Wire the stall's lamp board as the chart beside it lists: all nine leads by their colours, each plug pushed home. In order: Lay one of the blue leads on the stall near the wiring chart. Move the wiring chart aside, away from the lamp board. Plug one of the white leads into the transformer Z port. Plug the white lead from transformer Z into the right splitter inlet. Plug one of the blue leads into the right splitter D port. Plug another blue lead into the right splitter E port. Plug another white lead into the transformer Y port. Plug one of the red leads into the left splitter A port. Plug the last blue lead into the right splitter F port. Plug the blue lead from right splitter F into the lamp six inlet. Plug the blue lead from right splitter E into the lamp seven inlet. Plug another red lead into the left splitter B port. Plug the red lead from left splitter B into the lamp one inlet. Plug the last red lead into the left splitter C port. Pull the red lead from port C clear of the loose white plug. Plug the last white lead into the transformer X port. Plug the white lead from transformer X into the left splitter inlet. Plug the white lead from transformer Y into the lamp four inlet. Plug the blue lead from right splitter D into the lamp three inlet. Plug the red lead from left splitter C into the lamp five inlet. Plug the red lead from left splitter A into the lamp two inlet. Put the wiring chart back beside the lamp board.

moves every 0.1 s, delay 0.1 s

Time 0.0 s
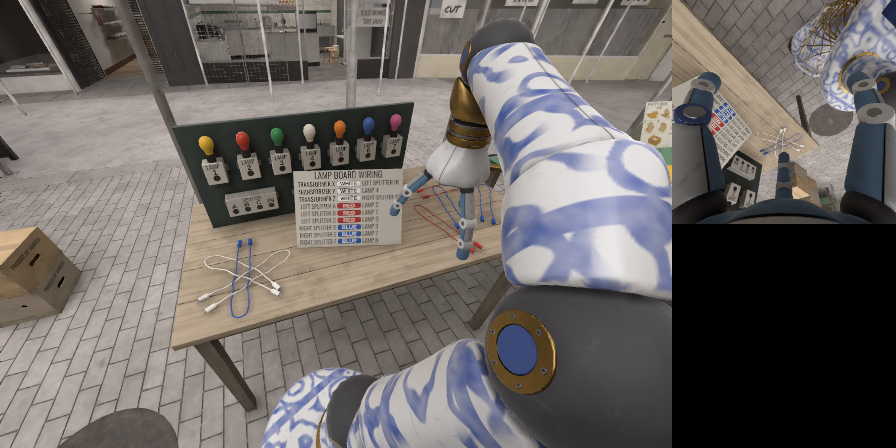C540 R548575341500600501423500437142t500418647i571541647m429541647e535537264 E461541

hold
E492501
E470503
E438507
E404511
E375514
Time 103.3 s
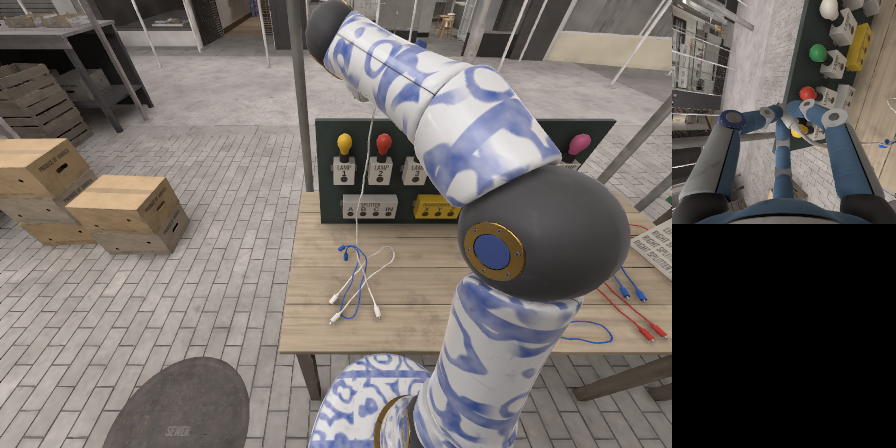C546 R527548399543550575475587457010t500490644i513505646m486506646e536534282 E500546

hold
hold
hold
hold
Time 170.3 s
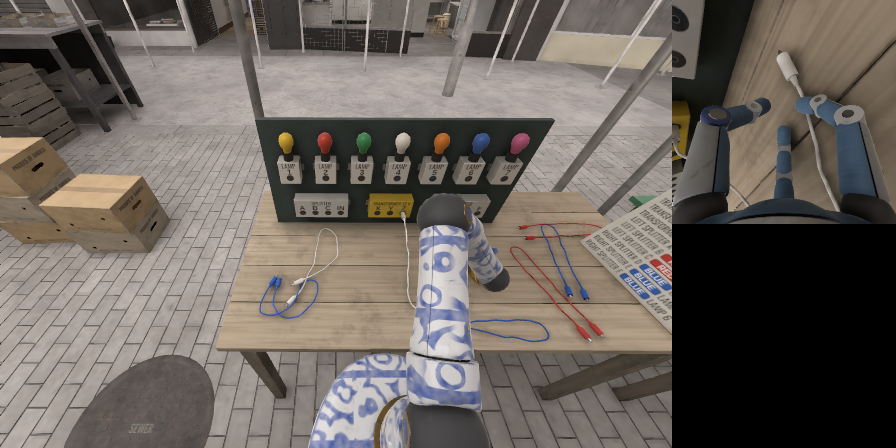C546 R605685391501564577500577436039t500474646i526515646m478513647e551583337 E500546

R500476480i498499501m500499500
R500476478i494496499
R500478478i494495499
R500486486
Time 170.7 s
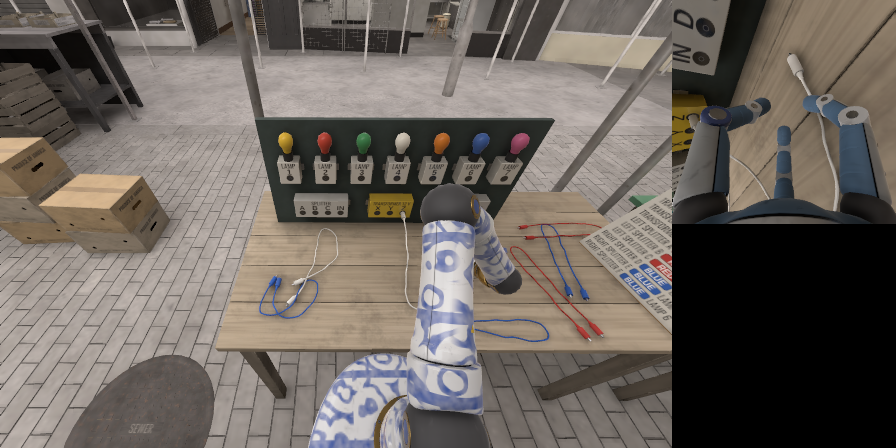C546 R606675383501564577500577436038t500474646i525516647m477513647e550574332 E500546

hold
Ri499499500
hold
hold
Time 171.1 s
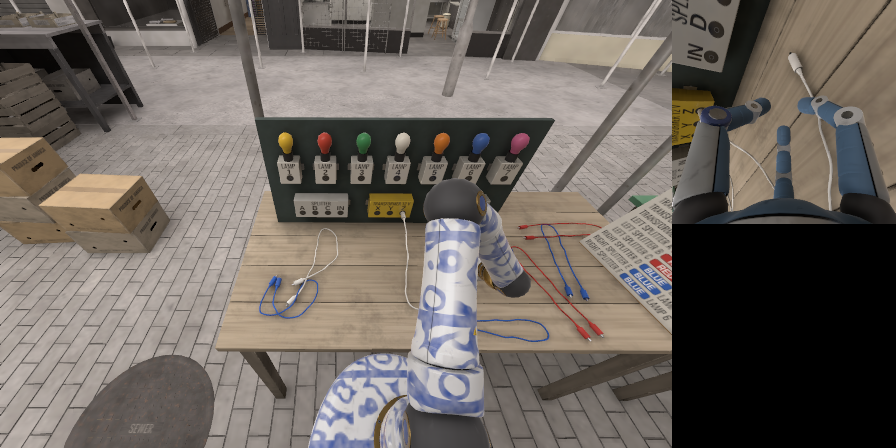C546 R606673381501564577500577436036t500474646i523513647m478513647e551573332 E500546

R502500502501502500500
R505502507503508500500
R508504510506515499500
R510505509506519498500
R510506505506519499500
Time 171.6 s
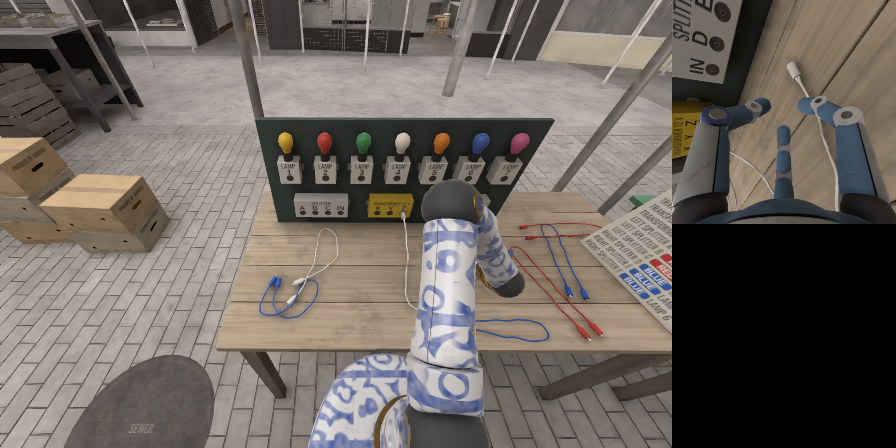C546 R608674384512560579492580441036t500474646i522513647m478512647e548575333 E500546

R507505501504514499500
R503503500502508499500
hold
hold
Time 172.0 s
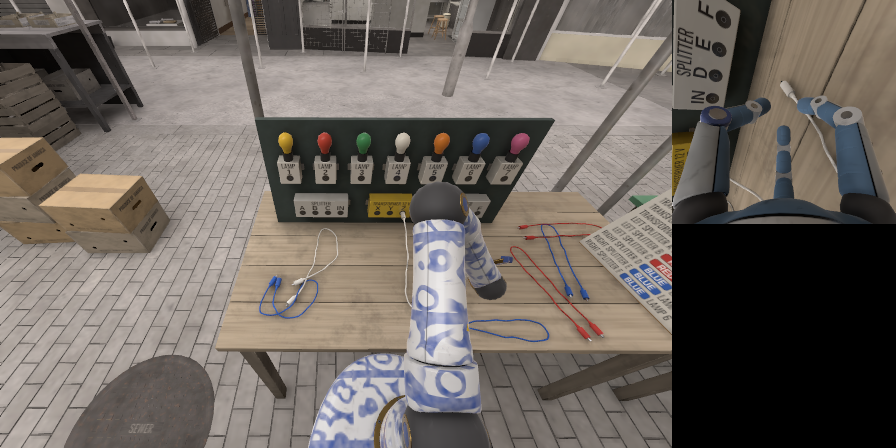C546 R611675385526556579483583447036t500474646i522513647m478512647e545577335 E500546

R505507514500501500500
R509513528
R511517535500502500500
R510515532500503500500
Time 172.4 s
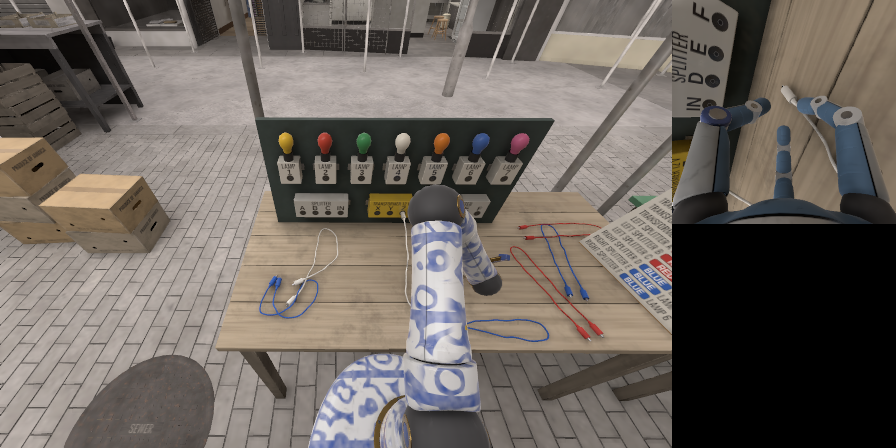C546 R614680394527556578482583447036t500474646i522513647m478512647e546582337 E500546

R505509521
R502503508
R500500501
hold
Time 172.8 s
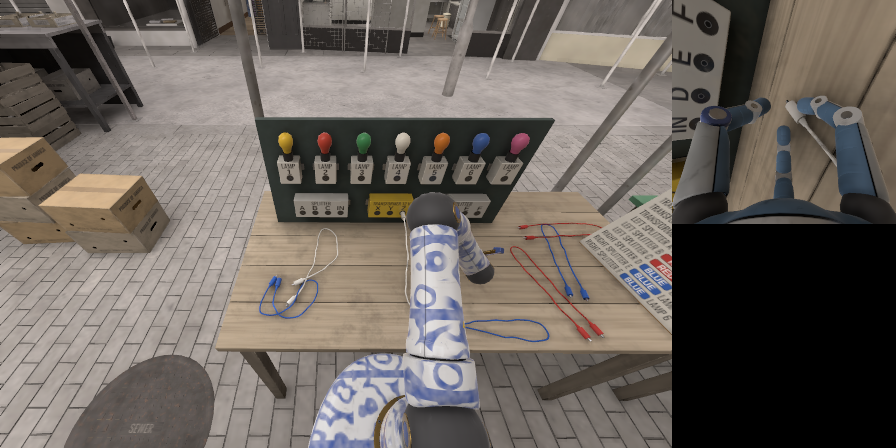C546 R616682399528556578481583447036t500474646i522513647m478512647e547586338 E500546

R500501501
R501504503
R502508504500501500500
R501511503
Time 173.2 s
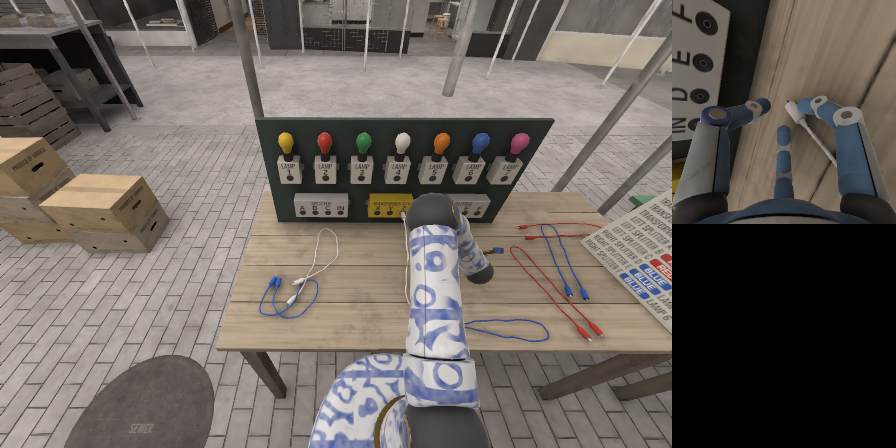C546 R616683400528556578481583447036t500474646i522513647m478512647e547587339 E500546

R500512501
R500511500e504508502
R500511499m500501500
Ri500504501
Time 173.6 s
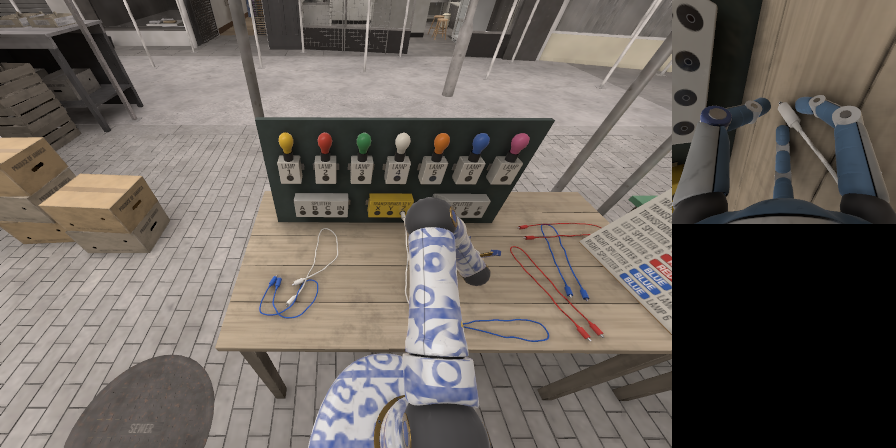C545 R616687401529556578481583448033t500474646i522509646m478509646e548590340 E500546

R501507501t500505500i496503501m505503501
hold
Ri496504501m505504501
Rt500505500i496504501m505504501
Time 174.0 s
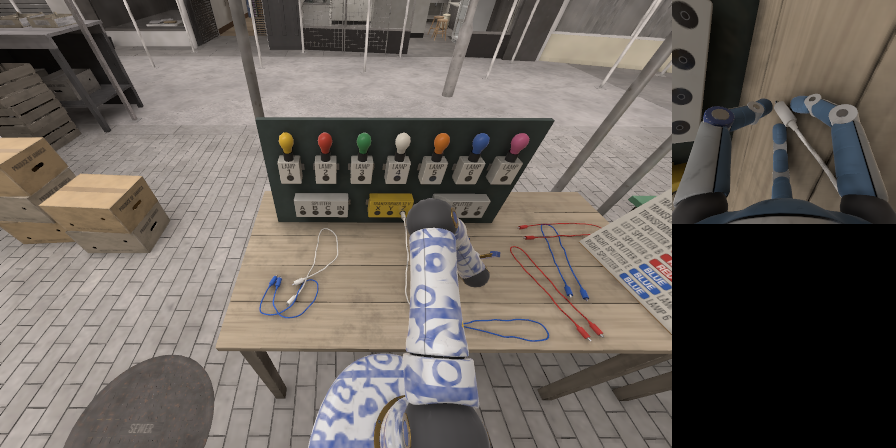C545 R616688400529556578481583448025t500478646i520505645m480505645e548591340 E500546

Ri496504501m505504501
Rt500505500i496504501m505504501
Rt500505500i495504501m505503501
Rt500505500m505503501
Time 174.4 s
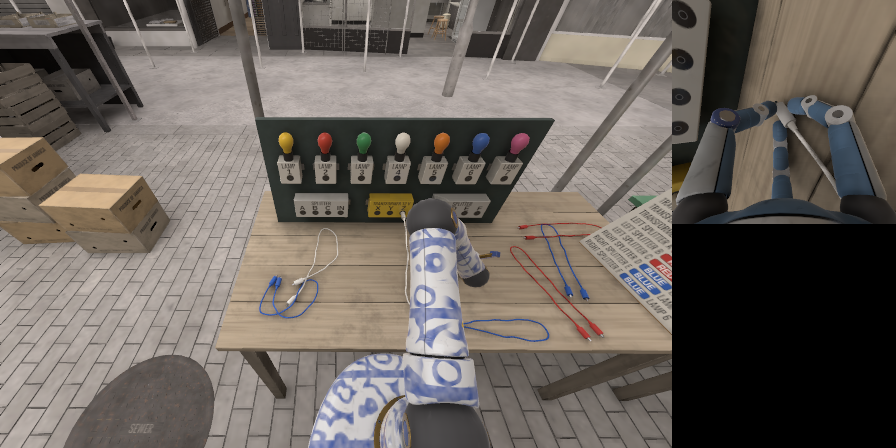C545 R616688400529556578481583448017t500483646i517503645m484503645e548591340 E500546

Rt500505500i495504501m505503501
Rt500501500i499505501m502505501
Rt500504498i495503499m506502498
Rt500504497i494502498
R500499500
R500492500
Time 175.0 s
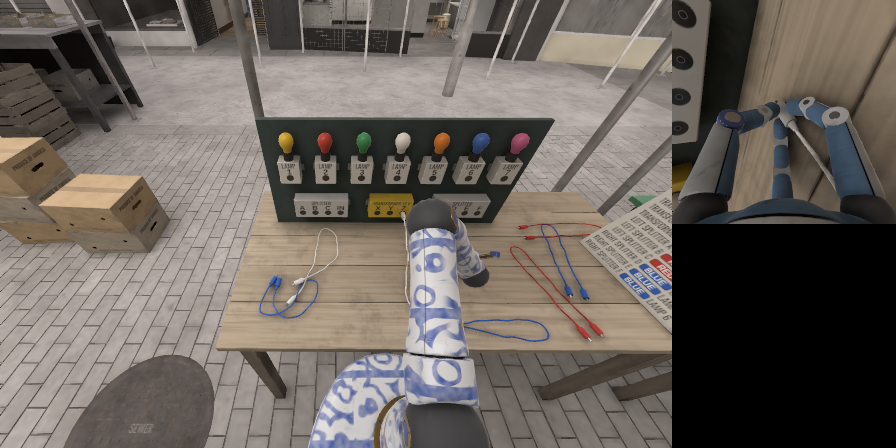C546 R616688400529556578481583448012t500486646i515503645m487503646e548591340 E500546

R500480500m505500498
R501467500m506500498
R501460501
R500459501
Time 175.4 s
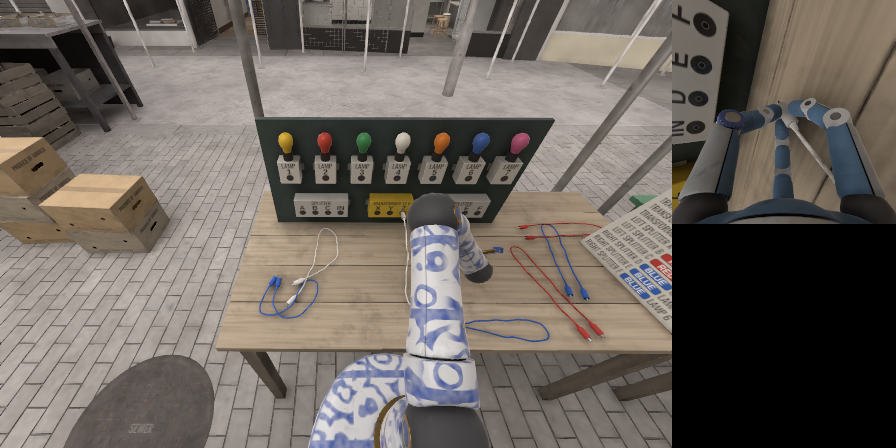C546 R617678400529556578481583448011t500489645i515505646m487505646e546581337 E500546

R500459500
R500458500
R500468500
R500484501
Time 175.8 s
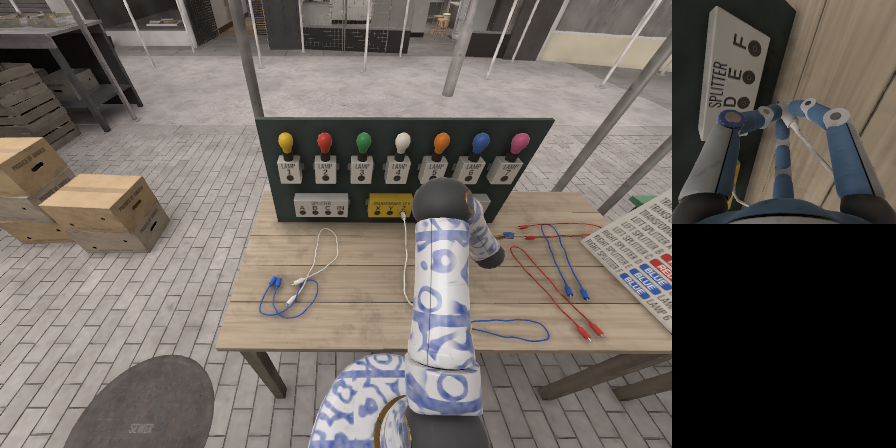C546 R616660400529556578480583448011t500489645i515505646m487505646e545569330 E500546

hold
hold
hold
R496501503500497500500
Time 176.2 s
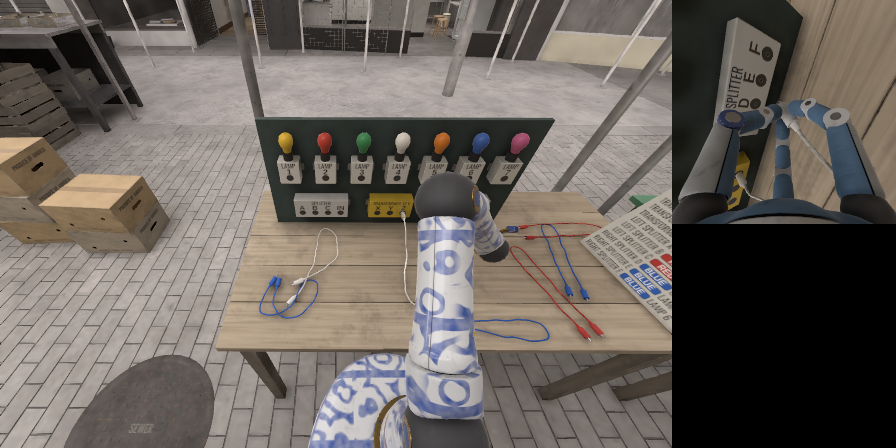C546 R616660400529556578480583448011t500489645i515505646m487505646e545568329 E500546

R481506517501487500500e507505503
R461512531502474499500e513511506
R453515532502470500500e514514507
R465510519501479501500e510510505
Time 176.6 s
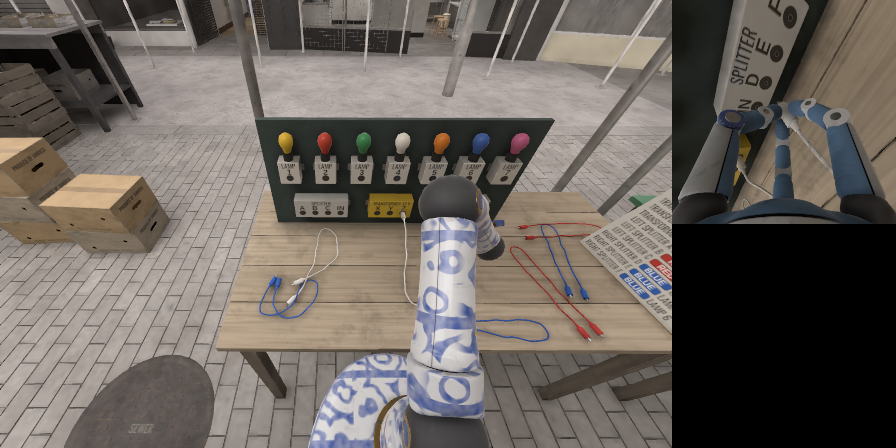C546 R603664410506555584497584446011t500489645i515505646m487505646e549572331 E500546

R484504507501490501500
hold
hold
hold
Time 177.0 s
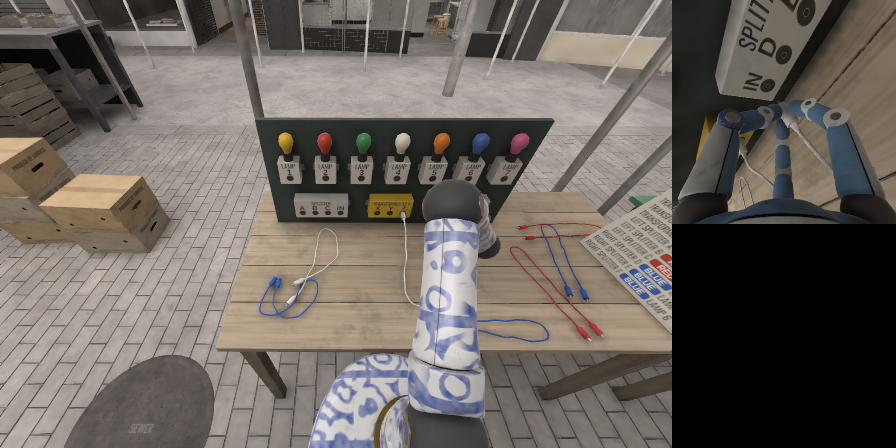C546 R598665412499554584501584446011t500489645i515505646m487505646e550573332 E500546

R500499506t500502499i493499497m507498496
R500499513t500505498i490497495m511496494
R500500517500501500500i489497495
R500500516
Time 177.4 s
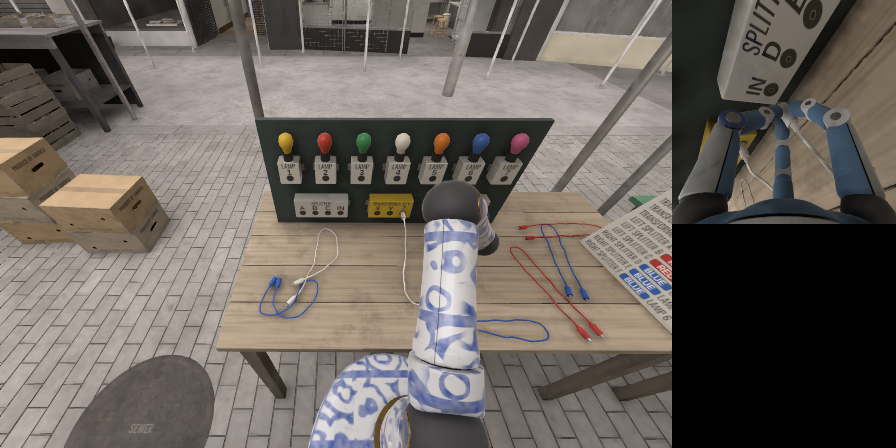C546 R599665417499554584501584446010t500490644i514505645m487505646e550575333 E500546

R499499510
hold
hold
hold
R501500502501500500500m511497495
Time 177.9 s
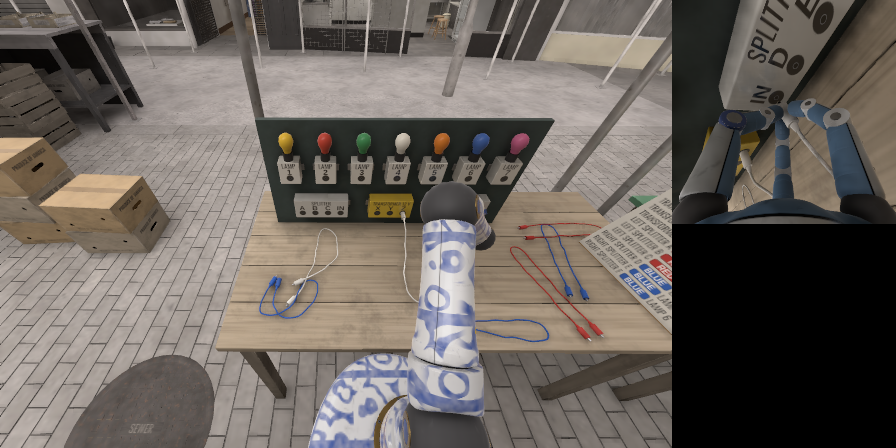C546 R598665419499554584501584446010t500491644i514505645m487505646e550576333 E500546

R501500505502500500500
R501500506
R500500505
R500499504i489497495
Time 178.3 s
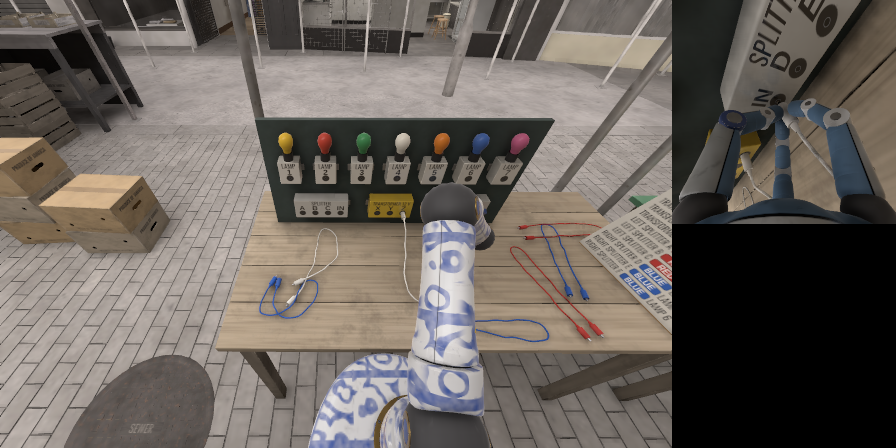C546 R599665421499553585501585447009t500491644i514505646m487505646e550577334 E500546

R500499503
R500499503
hold
Rt500502499
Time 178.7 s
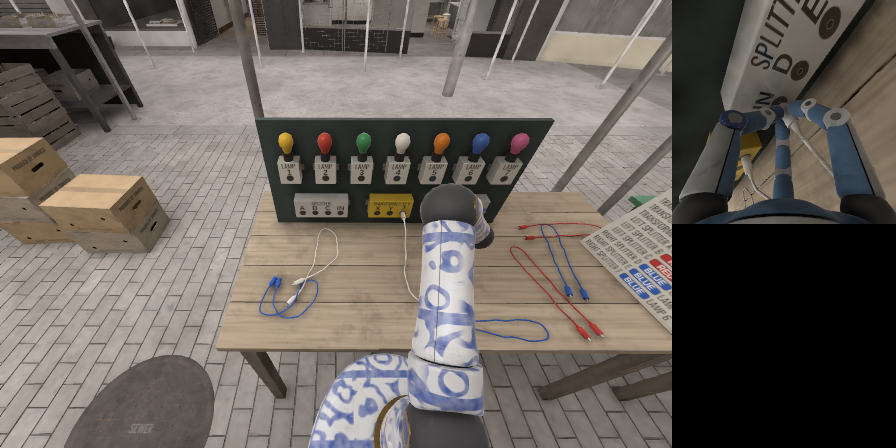C546 R599665422499553585501585447009t500491644i514506645m487505646e551577334 E500546

hold
Ri488496494m512496494
Rt500503498i487496494
R499499502m513496494
R499499503
R499499504
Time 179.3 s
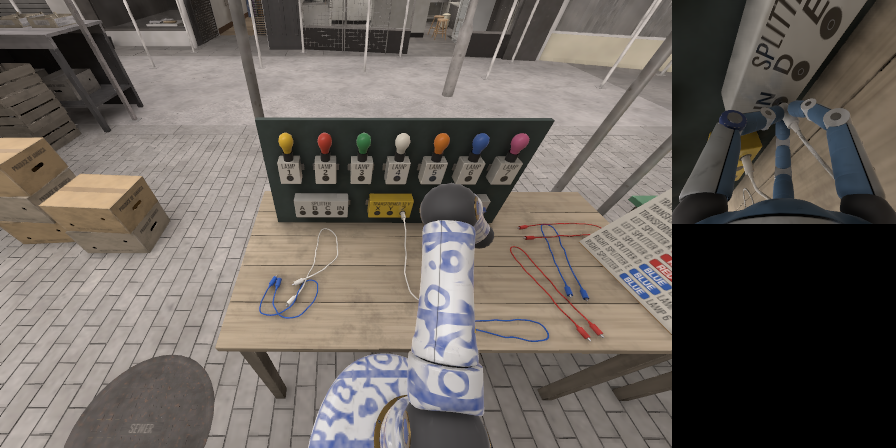C546 R599664422499553585501585447009t500492643i514506645m488506646e550577334 E500546

R500499505t500502499
R500499505m512496494
hold
R499500504
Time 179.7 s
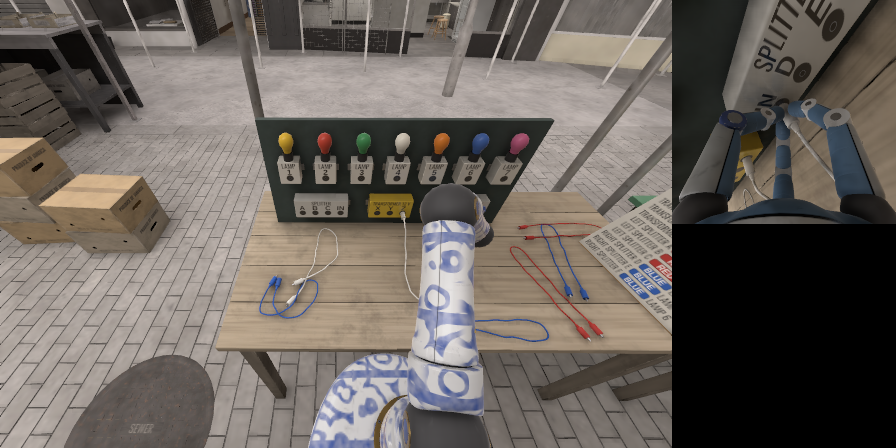C545 R599664423499553585501585447009t500492643i514506645m488506646e551577334 E500546

hold
Rm513497494
hold
Rt500501500i490497496m510497496
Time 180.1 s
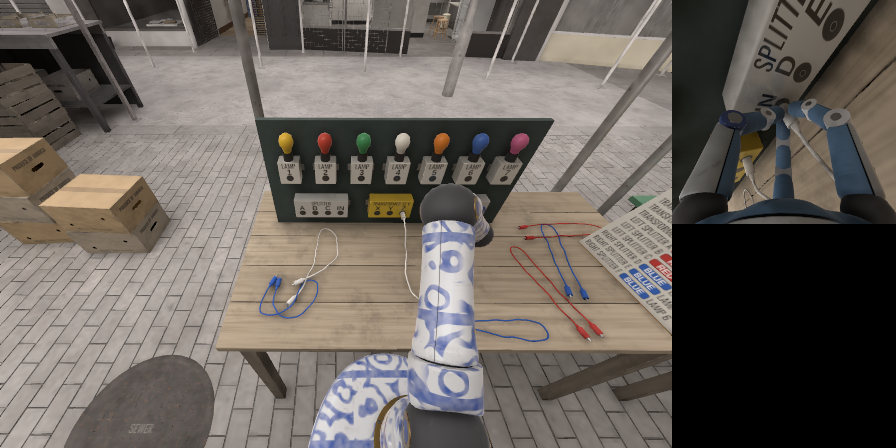C545 R599664423499553585501585447009t500492643i514506645m488506646e550577334 E500546

R499500502i497499499m503499499
R499500500t500499500i501500500m499500500
Rt500498500i501500500
Rt500497500i501501500m499501500
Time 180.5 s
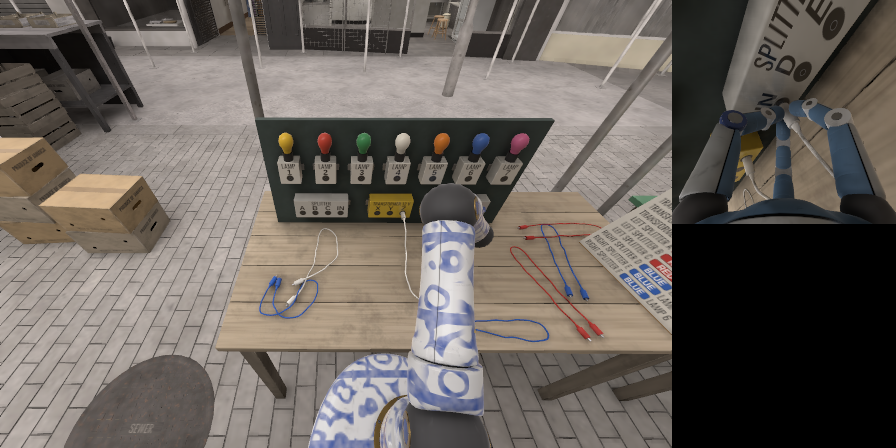C546 R599664423499553585501585447012t500491643i516507646m486507646e550577334 E500546

Rt500497500i501501500m498501500
R500500499501500500500t500492501i504503500m495503500
R501503498506500500500t500489502i507505500m493505500
R501507496511500500500t500489502i505504500
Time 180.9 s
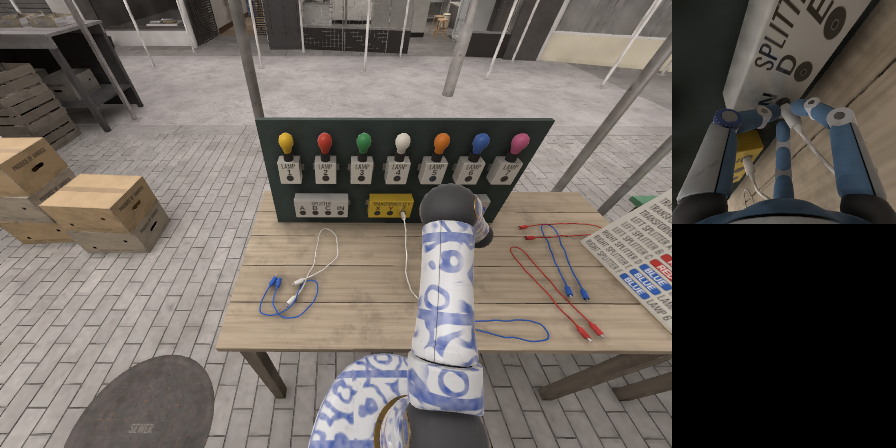C546 R599665422499548588501588452026t500481645i521510646m481510646e551578335 E500546

R501509495514500500500t500493502
R502508495514500500500t500496501
R502505496509500500500
hold
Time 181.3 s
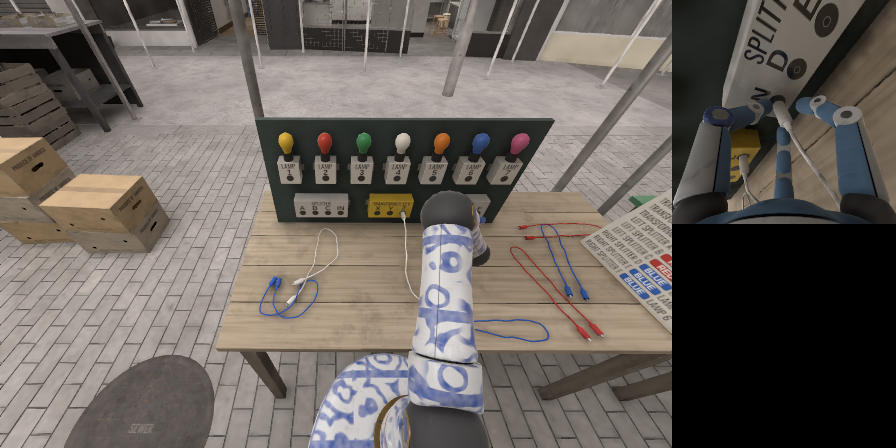C546 R599667421499534594501594466033t500476646i522512646m478512646e553584337 E500546

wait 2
Rt500502500i498500500m502499500
Rt500504500i496499500m503498500
Rt500504500m503498500
Rt500504500i497498500m504498500
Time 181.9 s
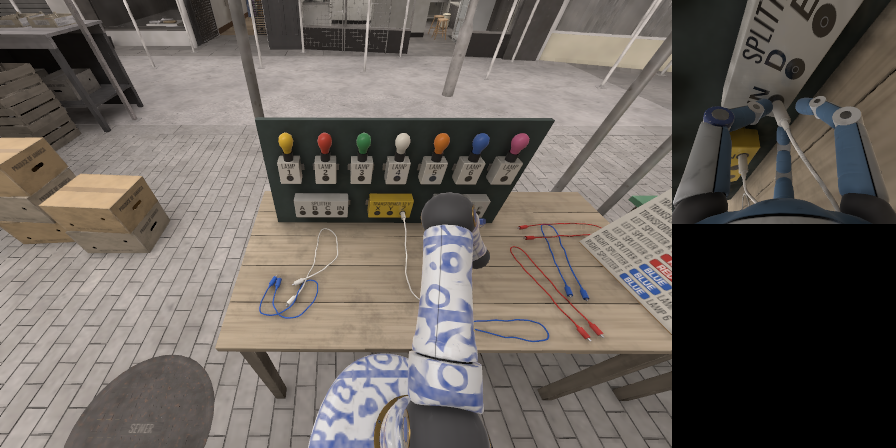C546 R599667421499534594501594466029t500478646i520511646m480511646e553585337 E500546

Rt500504500i497498500m504498500
Rt500504500i497498500
Rt500504500i497498500m504498500
Rt500505500i497498500m504498500
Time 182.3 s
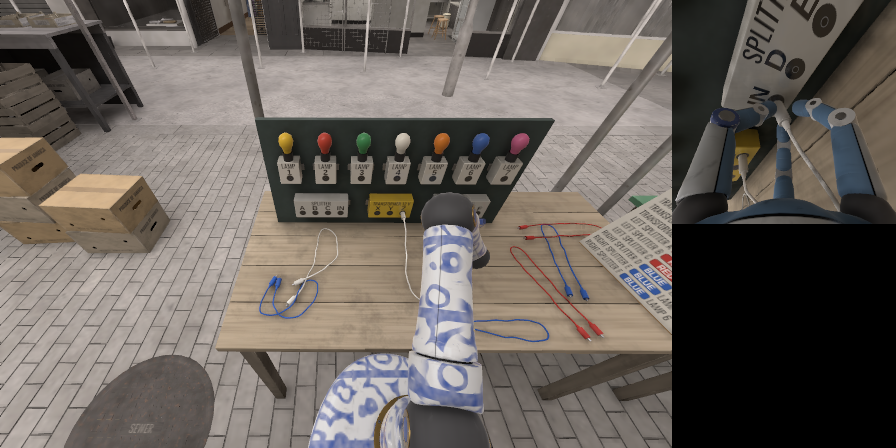C546 R599667421499534594501594466020t500483647i516509646m484509646e553585337 E500546

Rt500499500i497498500
Ri497498501m499500500
Ri496498501
R500500500i496498500
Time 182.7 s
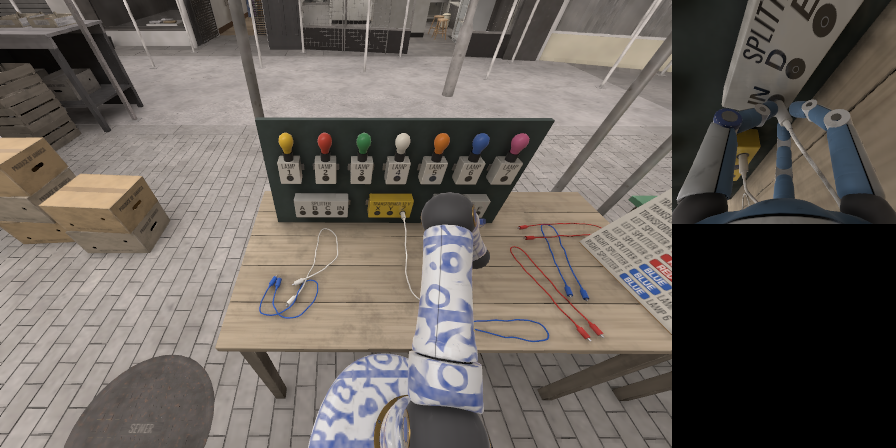C546 R599667421499534594501594466017t500482647i513507647m485509647e553584337 E500546

Ri495497500
Ri498499499m501500500
Rt500509496i489494493m511494494
Rt500514493i483490488m518490490
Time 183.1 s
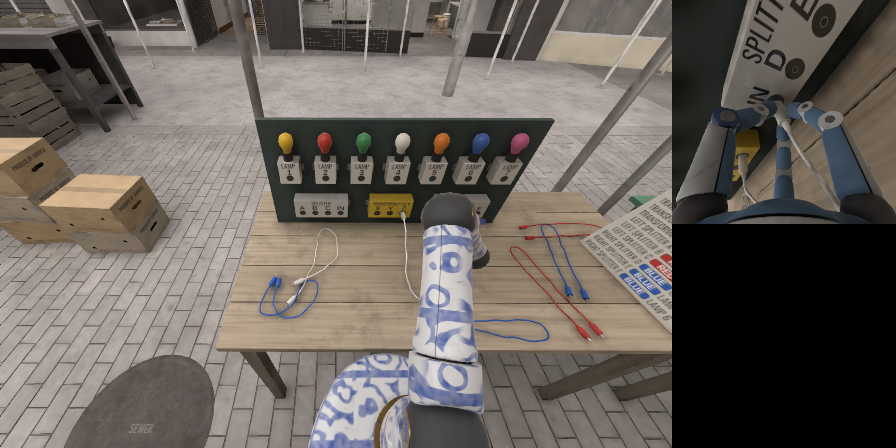C546 R599667421499534594501594466014t500483646i510505647m485508646e553585337 E500546

Rt500514493i482490488m518490489
R500498501496501500500t500516492i480489486m520489487
R499497502493501500500t500518490i477488483m523487485
R499498506494501500500t500519490i476487482m524486484
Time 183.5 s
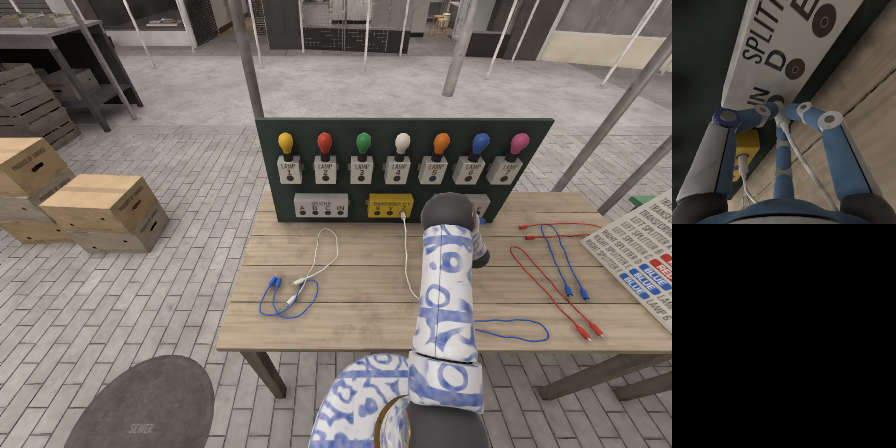C546 R599667421500538592500592462011t500485645i508505645m487507645e552583337 E500546

R499500510t500522487i473485478m527485480
R499500513t500523486i471483475m530483477
R499501515t500524485i470482473m531481475
R499501513498500500500t500523486
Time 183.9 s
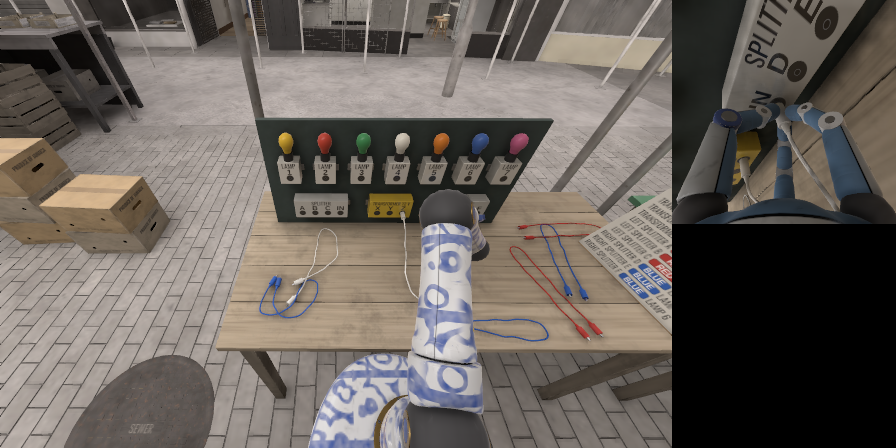C545 R599666424500540591500591460010t500486644i508506645m488508645e552583337 E500546

R498500509m530481476
R498501504
R498501500501500500500
R498501499
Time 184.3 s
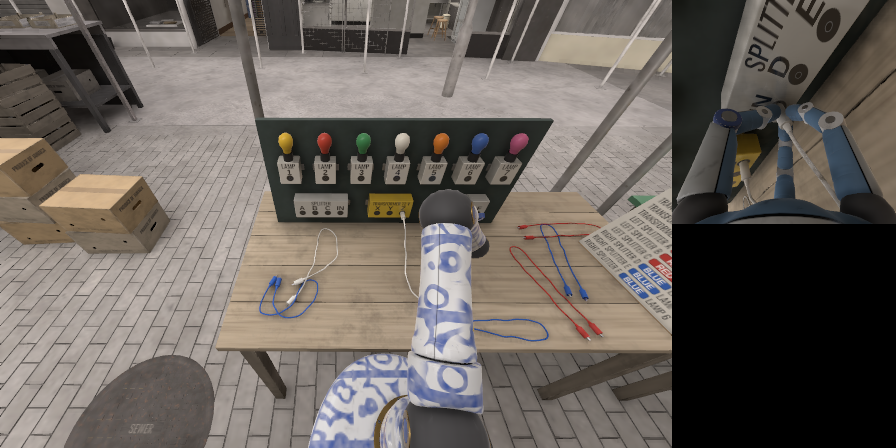C545 R599666423500542591500591458009t500487644i508506645m488509645e551582337 E500546

R498501500501499500500
hold
hold
Rt500518489i476486481m524486483
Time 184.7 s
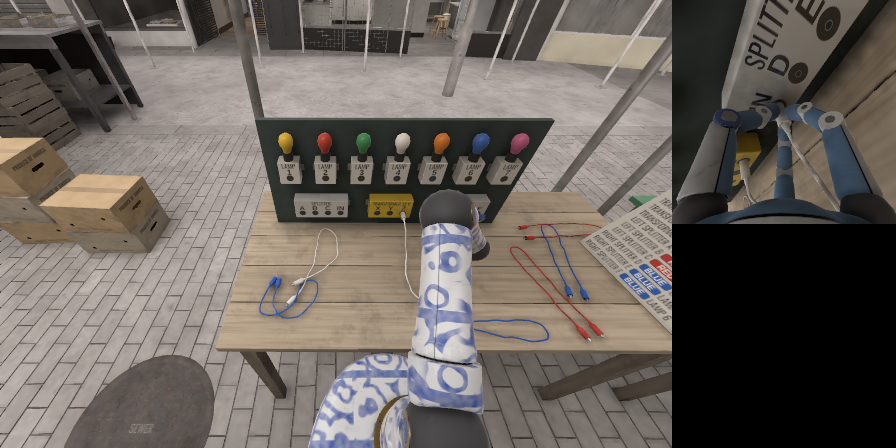C546 R599666423500540592500592460010t500486644i509505645m488508645e552582336 E500546

Rt500506497i491495495m509495496
Rt500499500i501500500m499500500
Rt500499500i501501500m499501500
Rt500499500i501501500m499501500
Rt500498500m499501500
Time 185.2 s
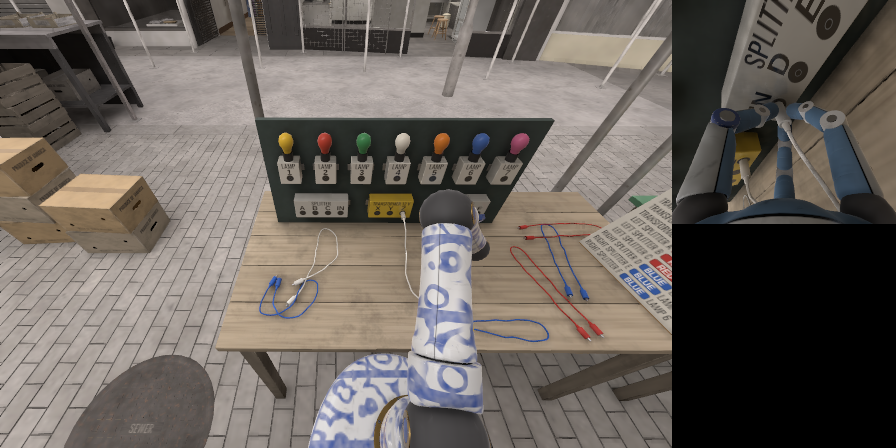C546 R599667423500540591500591460015t500484645i511506646m486510646e552582336 E500546

Rt500494500i505503500m495502500
Rt500490501i511506500m493503501
Ri512507500m494502501
Rt500497501i507504500
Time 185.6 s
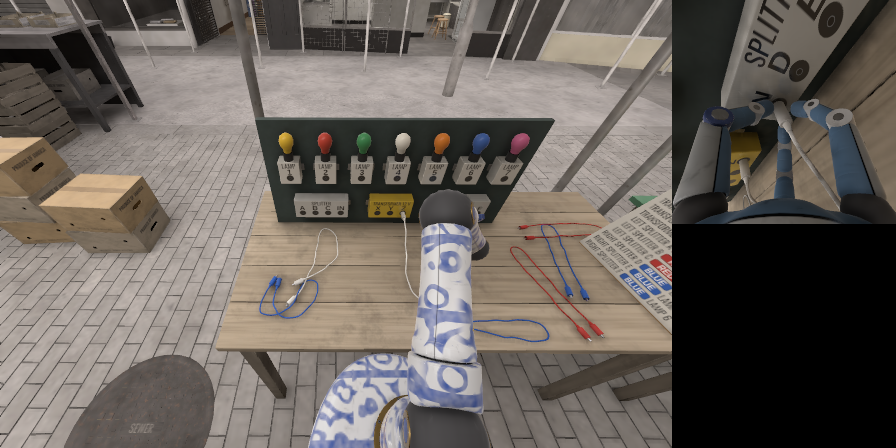C546 R599667423500541591500591459032t500475645i521512646m480512646e552582336 E500546

R500499499t500499501
R500495495t500499501m499500500
R500490488t500498501m498501500
R500481477
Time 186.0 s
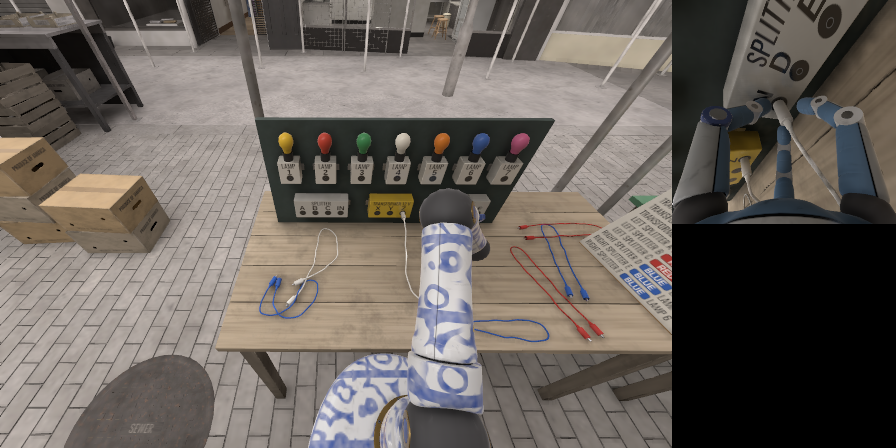C546 R599665421500540591500591460035t500475646i522513646m479512646e551580335 E500546

R500474468
R500470463
R500471465t500501500
R500481478
